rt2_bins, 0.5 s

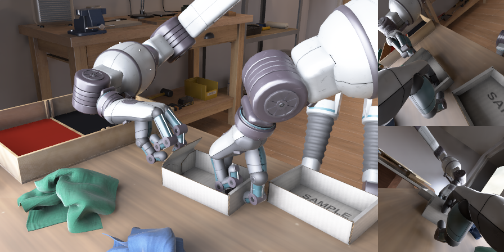R 608 -339 37, 17 58 -80, 20 77 60, 12, tips 24 35 133, 26 81 135, 9 55 92. L 656 -170 3, 10 20 -97, 44 87 22, 0, tips 25 -43 133, 28 -68 133, 8 -56 78. Camera 1245 -22 401, -85 -37 -38, -40 92 0

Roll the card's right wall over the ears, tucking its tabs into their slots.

0 135 153 127 122 130 127 228 128 128 128 128 129 129 128 128 128 128 128 128 128 128 128 255 128 128 128 128 128 128 128 128 128
